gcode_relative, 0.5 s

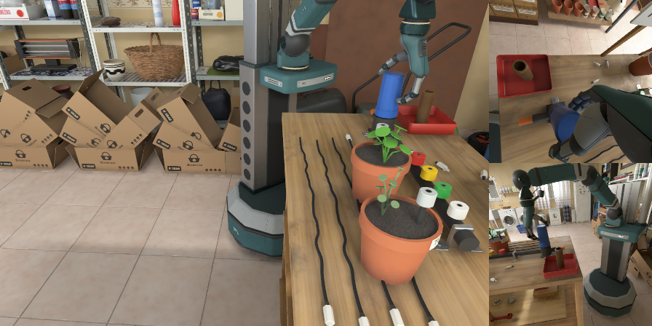R 610 -154 988, -60 1 -80, 80 -1 -60, 77, tips 15 1 124, 21 93 125, 4 92 125. Base. Camera 1096 -966 1249, -72 49 -50, 57 82 -1

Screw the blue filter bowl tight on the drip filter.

G91 G1 X-2.0 Y2.2 Z0.0 A-0.1 B-0.1 C60.9 S76.8
